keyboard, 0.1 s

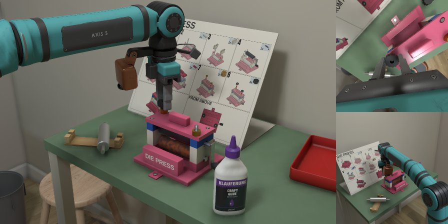R -13 433 1032, 0 100 0, 41 0 -91, 34. Camera 578, 0 41 91, 100 1 0

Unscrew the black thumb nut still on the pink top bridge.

> z15
